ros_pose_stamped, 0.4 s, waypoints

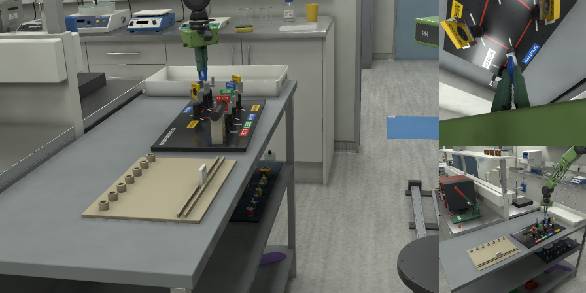R 853 -288 136, 0 0 -100, 95 30 0, 7. Base. Camera 1370 1626 546, -27 -91 -32, -95 30 -6
pose: {position: {x: 0.8531, y: -0.2884, z: 0.1360}, orientation: {x: 0.592, y: 0.806, z: 0.001, w: 0.000}}
gripper: {position: 0.0065}
base: {forward: 0.0000, left: 0.0000, turn_left: 0.000}

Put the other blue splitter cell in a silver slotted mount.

pose: {position: {x: 0.8530, y: -0.2884, z: 0.1249}, orientation: {x: 0.597, y: 0.802, z: -0.003, w: -0.002}}
gripper: {position: 0.0000}
base: {forward: 0.0003, left: 0.0004, turn_left: 0.000}
